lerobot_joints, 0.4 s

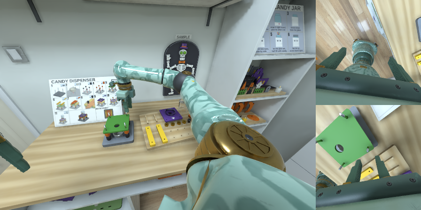R joints 109 61 -92 81 133 -118 40, 543 -424 146, 0 1 -100, 35 -94 -1, 35. L joints 140 15 -100 98 161 -105 111, 412 18 285, 0 0 -100, 0 -100 0, 110. Torso joints 261. Base. Head -60 32. Camera 144 -78 478, 43 -73 -53, -86 -51 0
{"right_j1.pos": 109.3, "right_j2.pos": 60.9, "right_j3.pos": -92.1, "right_j4.pos": 81.2, "right_j5.pos": 133.5, "right_j6.pos": -117.5, "right_j7.pos": 39.8, "right_grip.pos": 32, "left_j1.pos": 140.5, "left_j2.pos": 15.2, "left_j3.pos": -100.2, "left_j4.pos": 97.8, "left_j5.pos": 161.0, "left_j6.pos": -105.0, "left_j7.pos": 111.2, "left_grip.pos": 100, "t1.pos": 261.0, "forward.pos": 0.0, "left.pos": 0.0, "turn_left.pos": 0.0, "pan.pos": -59.5, "tilt.pos": 31.8}

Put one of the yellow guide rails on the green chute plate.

{"right_j1.pos": 110.0, "right_j2.pos": 68.9, "right_j3.pos": -94.6, "right_j4.pos": 89.7, "right_j5.pos": 132.0, "right_j6.pos": -115.0, "right_j7.pos": 55.9, "right_grip.pos": 32, "left_j1.pos": 140.5, "left_j2.pos": 15.2, "left_j3.pos": -100.2, "left_j4.pos": 97.8, "left_j5.pos": 161.0, "left_j6.pos": -105.0, "left_j7.pos": 111.2, "left_grip.pos": 100, "t1.pos": 261.0, "forward.pos": 0.0, "left.pos": 0.0, "turn_left.pos": 0.0, "pan.pos": -59.5, "tilt.pos": 31.8}
